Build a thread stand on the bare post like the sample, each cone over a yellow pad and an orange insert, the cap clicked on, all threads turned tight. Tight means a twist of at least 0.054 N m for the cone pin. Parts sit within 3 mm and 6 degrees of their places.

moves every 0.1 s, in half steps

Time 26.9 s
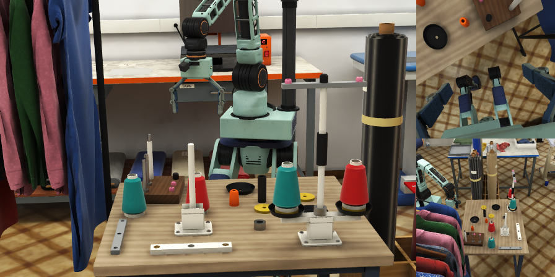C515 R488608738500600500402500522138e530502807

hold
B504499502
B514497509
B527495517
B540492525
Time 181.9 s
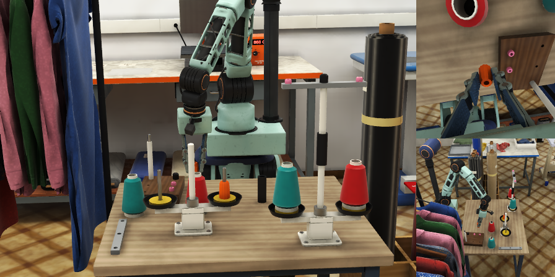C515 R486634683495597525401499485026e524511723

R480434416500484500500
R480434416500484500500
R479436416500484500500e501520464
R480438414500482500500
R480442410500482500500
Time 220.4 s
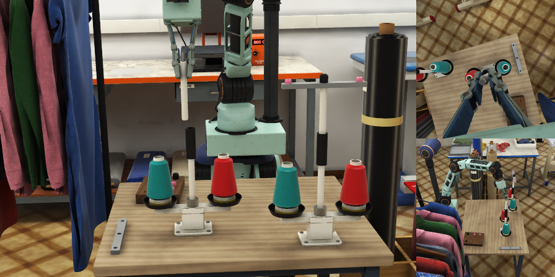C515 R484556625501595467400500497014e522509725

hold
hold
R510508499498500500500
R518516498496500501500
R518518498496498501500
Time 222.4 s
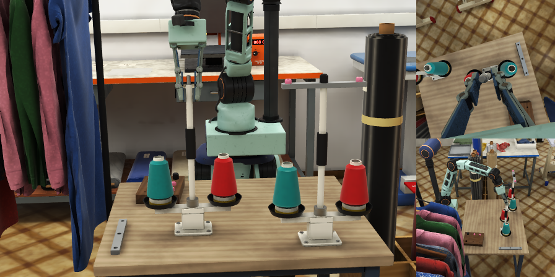C515 R487570625501594465400500497031e524508730

hold
hold
hold
hold
hold
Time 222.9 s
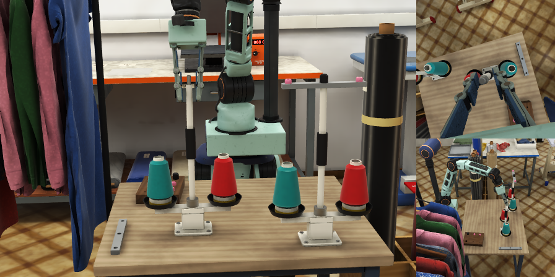C515 R487570625501594465400500497031e524508730

hold
R500496500
R500486500e502486500
R500472500e502470500
R500460500e500458500
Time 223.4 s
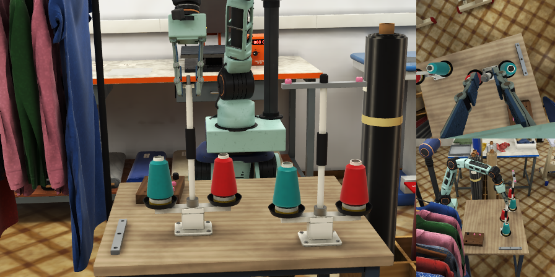C515 R487565625501593465400500497031e524505730

R500452500e498456500
R500446500e500456500
R500452500e500458500
R500458500e500458500
R498460500e500458500
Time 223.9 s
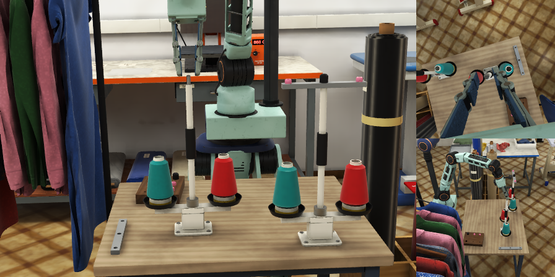C515 R487552625501594465400500497031e524493729

R500458500e500458500
R500460500e500458502
R500458500e500458502
R500458500e500458502
R500460500e500458500
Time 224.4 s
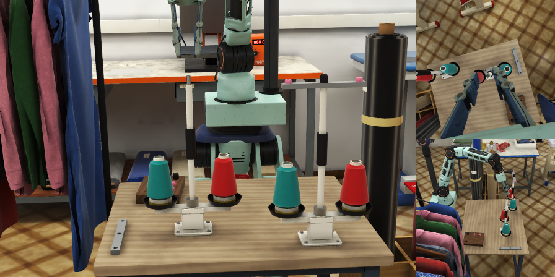C515 R487541625501593465400500497031e524481730

R500462500e500458500
R500466500e502458500
R500478500e502466502
hold
hold
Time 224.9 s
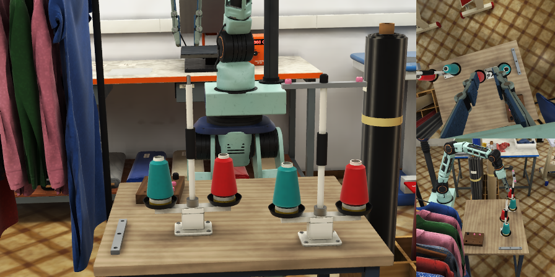C515 R487535625501594465400500497031e524472729

hold
hold
hold
R479520495500498500512
R456542490502498500500
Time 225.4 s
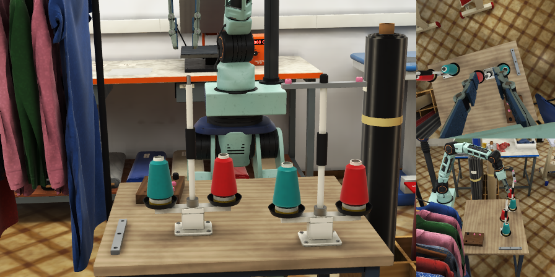C515 R484538624501594465400500496039e524473728

R438560486504500499500
R429568485504500499500
R425570484504500499500
R423570484504500501500
R427574484504500501500
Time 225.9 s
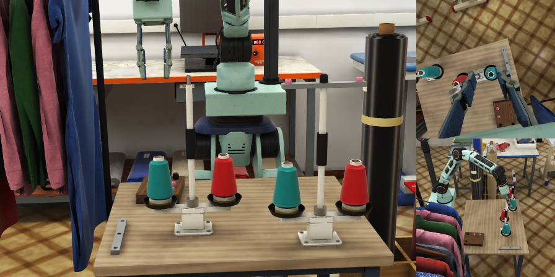C515 R464557620501595469400500496043e517481714

R431576485504500501500
R438580486
R446586489502500502500e472542457
R452592490e474544457
R458596490
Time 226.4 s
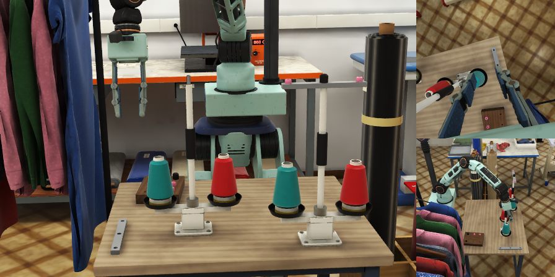C515 R450578617501596472400500496043e507493701

R465596493500500500500
R469600494502500502500
R477602493
R481600494
R482602498500500500500
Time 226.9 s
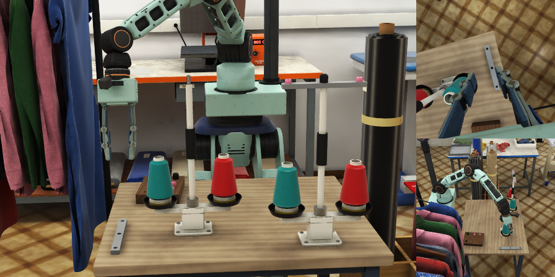C515 R442608616501596474400500496043e499505692

R485604496e480554470
R487604496
R494602497
R494602499500500502500
R496600501
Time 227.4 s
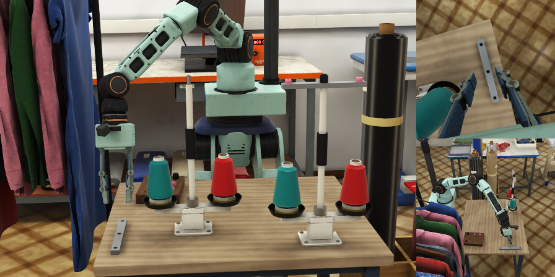C515 R439634615501597474400500495043e493520685

R498584498
R498562500
R500534500
R500510500
R500498500
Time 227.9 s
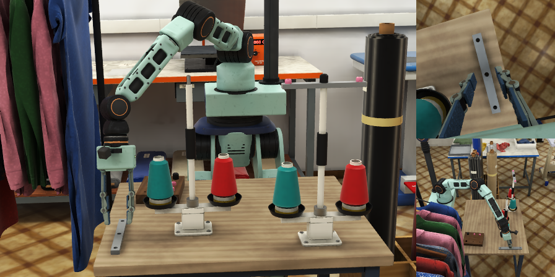C515 R439648615501597474400499495043e490529683

hold
R500502500
R500516500
R500530502
R500536502e497524492
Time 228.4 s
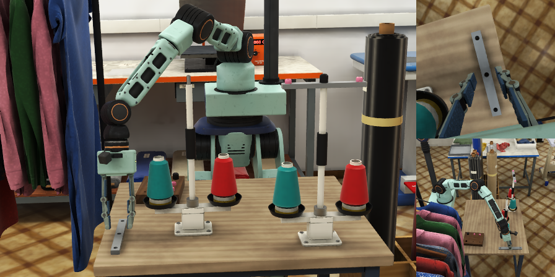C515 R439652615501597474400500495043e489531682

R498530502500502500500e499520494
R500522502e497514496
R500514500e498510498
Re498504500
hold
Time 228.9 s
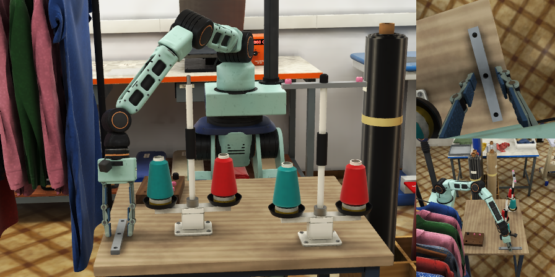C515 R439657615501597474400500496043e489534681

hold
R500500500500500500471
hold
hold
hold
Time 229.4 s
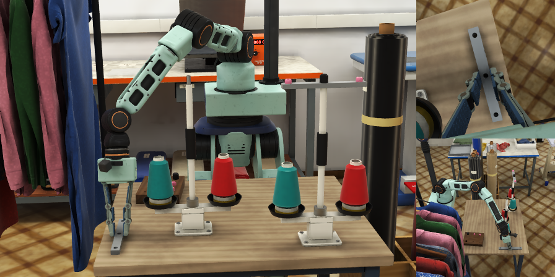C515 R439657615501597474400500496021e488534681

hold
hold
hold
R500492500500500500490
R500480502
R503454510500504500500
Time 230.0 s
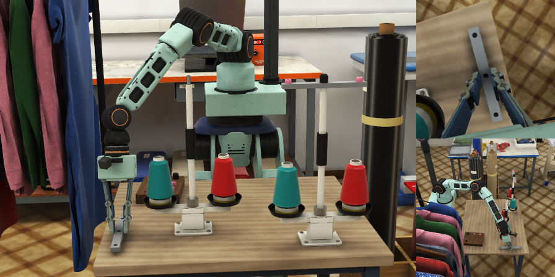C515 R439654616501597474400500496021e489533682

R507430523500512500500
R511414539500520498500e539418519
R515414548502526498500e548414524
R516414556502530500500e551412531
R518416560502532500500e553416537
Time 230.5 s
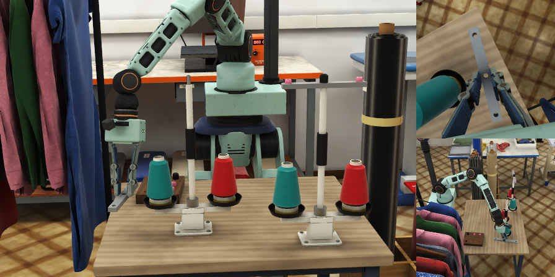C515 R443631628495596474402500519021e499511688

R521418562502532498500e556424539
R519416562502532500500
R520414560502534500500
R522414558502536500500
R525414549502536498500
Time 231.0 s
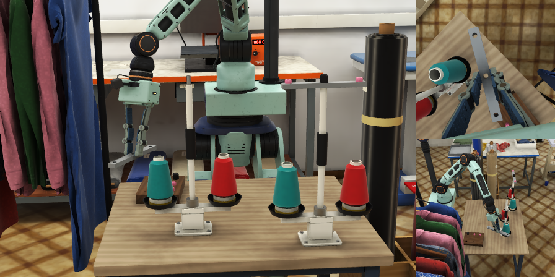C515 R448608644487596476412500548021e514491701

R527412539502536498500
R530412528502538500500e572470541
R535414519504538499500e573480534
R537416507502536500500e567486529
R538416497502536500500
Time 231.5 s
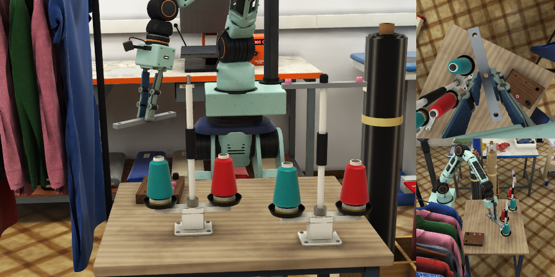C515 R457584649481596482434501575021e532482712

R543416486502538500500
R545420478502538500500
R548420467502536502500
R549420459502536502500
R552422453500536500500
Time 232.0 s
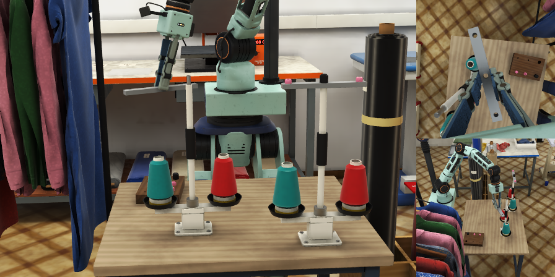C515 R470563641476596490463500593021e545484714

R552422451500536500500e526532468
R552422451500538500500
R552434453500536500500
R541460462500528500500
R530488472500520500500
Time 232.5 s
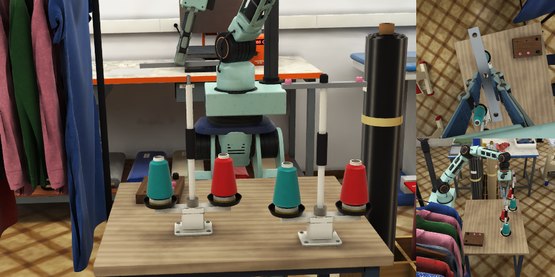C515 R483547630473596498493500600021e548492705

R516502484
hold
hold
hold
R513504488
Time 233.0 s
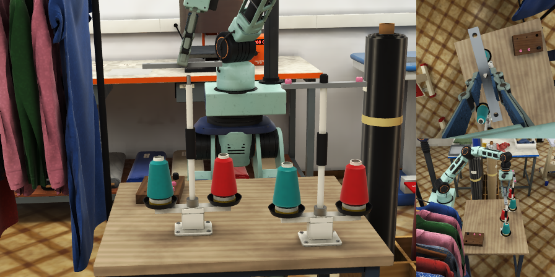C515 R484547629474596499495500600021e548494704

R521510477500502500500
R519518477
R510520486
R503518495
R502516498
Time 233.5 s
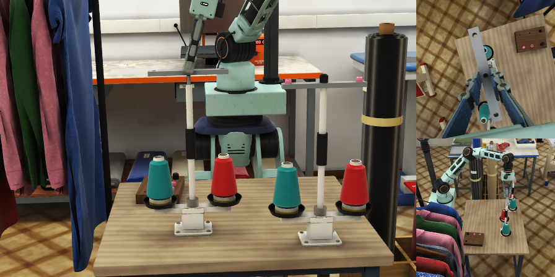C515 R488552625474596499496500600021e549497701

R502522500
R500528500
R500526500
R500516500
R500506500
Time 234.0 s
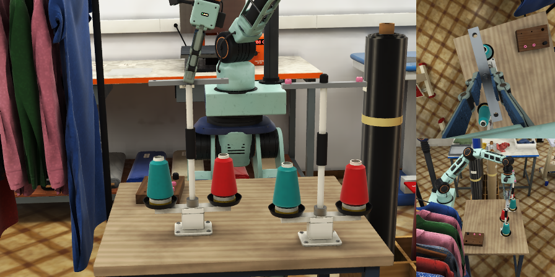C515 R488558625474596499496500600021e551498701

hold
hold
R500500500500500500514
hold
hold
hold
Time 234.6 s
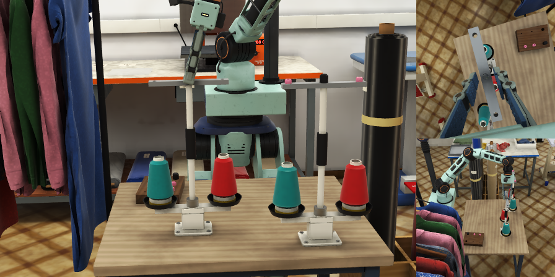C515 R488558625474596499496500600035e551498701

R500496500
R500482500
R499466504e494496503
R496446517500496498500e492484513
R493438535499492496500
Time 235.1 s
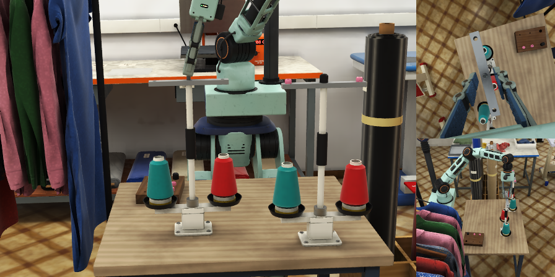C515 R488551626474597499495500600035e550496702

R487474564499488494500
R481526585501486494506
R483562585503486494500
R485574581503486494500e511470549
R484576575503486494500e505476540
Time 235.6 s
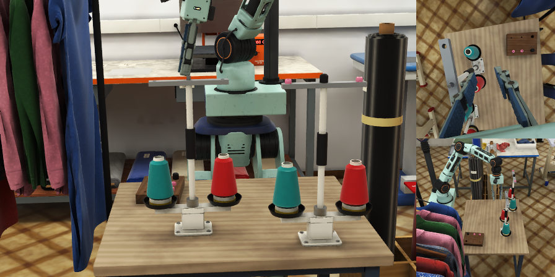C515 R483557646480598496483501598041e552485718

R486578573503488494500e497478535
R485582571503488494500e490480530
R487582568501488494500e485482522
R487582568501488494500
R487584568503488495500
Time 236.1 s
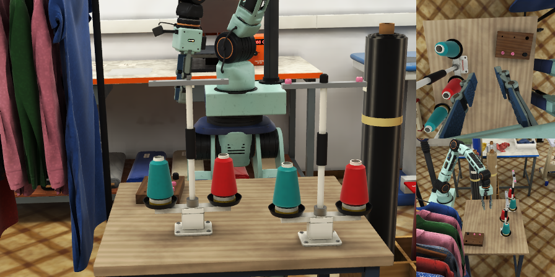C515 R479580666487599495471501596041e548479725

R487582566503488495500
R487582566501488496500
R485582569501488494500
R485582569503490494500
R485584569503488495500
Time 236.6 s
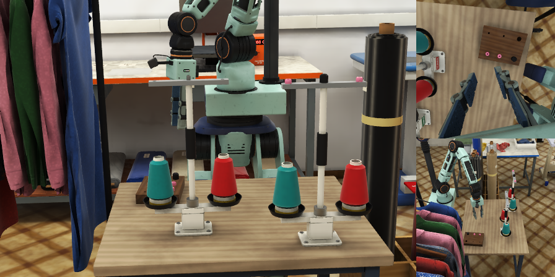C515 R476601683492600496461501592041e537477724

R487582564503488495500
R487584568503488495500e440516460
R485584567501488496500e432520459
R487586564501488496500e416526459
R486584558503490495500
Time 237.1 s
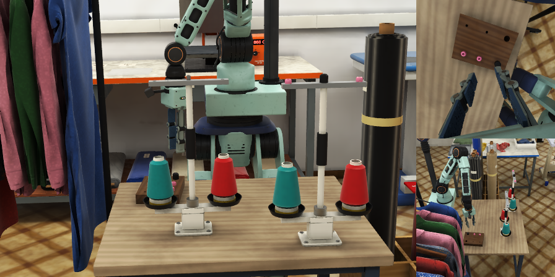C515 R472626703498600498450500587041e518481713

R490578544502492498500
R493564525
R497534510500498500500
R500510502
hold
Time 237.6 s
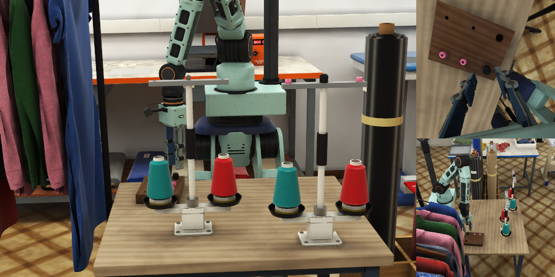C515 R470640709499600500447500585041e502487708

hold
R498518500
R498534502502500498500
R496540503
R498532502
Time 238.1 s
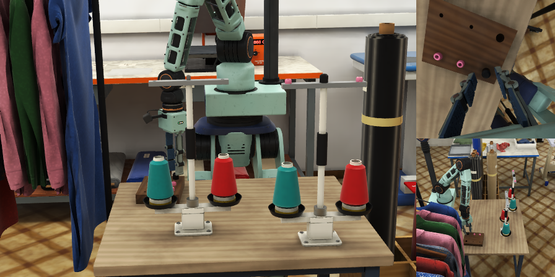C515 R470646710500600501447500585041e496492705

R500524502
R498514500
R500506498
hold
hold
